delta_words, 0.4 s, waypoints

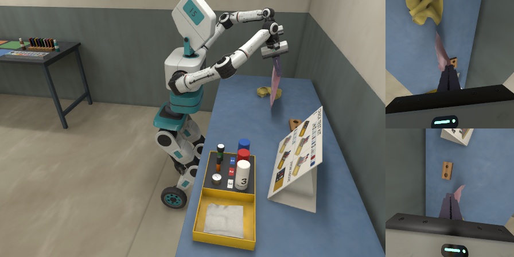R 465 572 1346, 35 94 4, -92 34 17, 2. L 510 557 1584, 22 86 -46, 95 -30 -11, 2. Base. Camera 888, -1 57 82, 100 1 0

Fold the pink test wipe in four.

R left 5 up 1 away 1 close 2 L left 5 away 1 tipleft 1 open 1 B500500500
